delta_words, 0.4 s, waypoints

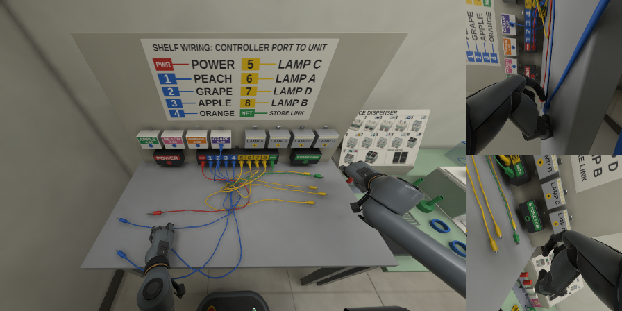R 458 480 356, 52 81 27, -24 -17 96, 16, tips 17 24 108, 26 69 109, 6 43 74, -13 40 66. L -278 611 195, -68 64 35, -25 25 -94, 16, tips 18 -24 108, 26 -69 109, 6 -44 75, -13 -41 67. Base. Camera 621, 0 70 71, 100 0 0

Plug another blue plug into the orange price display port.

R right 0 close 1t500500500m500500500r500500500 L down 7 near 1 tipaway 0 open 1t501501500i500500500m500500500r500500500 B500500500
